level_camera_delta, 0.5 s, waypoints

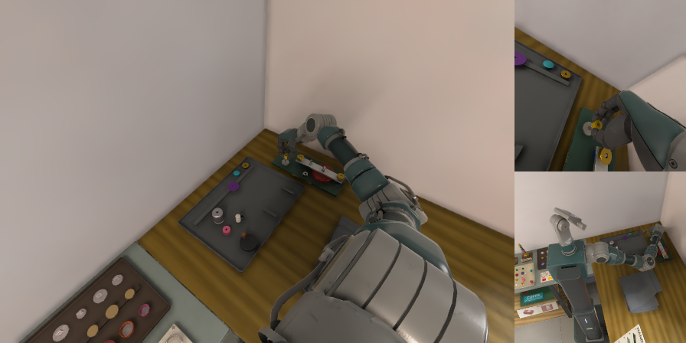R 111 620 640, 1 100 3, -66 -2 75, 8, tips 15 32 124, 25 55 126, 6 56 125, -10 43 56, -22 42 51. Base. Head -46 48. Camera 683, 0 75 67, 100 0 0

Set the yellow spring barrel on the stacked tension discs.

R500507499499500501492t501512497i498493497m500494497r500500500l500500500 B500500500
